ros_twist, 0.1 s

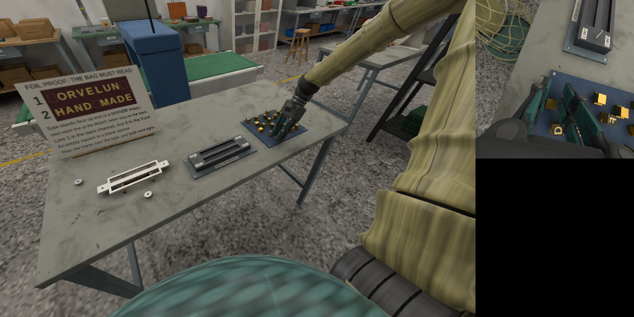R 655 -426 46, -9 49 -87, 98 19 1, 25. Base. Camera 126 -30 542, 65 -25 -72, -36 -93 0

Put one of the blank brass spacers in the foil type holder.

twist: {linear: {x: -0.002, y: 0.004, z: 0.002}, angular: {x: 0.00, y: 0.00, z: 0.00}}
gripper: {position: 0.000}
cmd_vel: {linear: {x: 0.000, y: 0.000}, angular: {z: 0.00}}
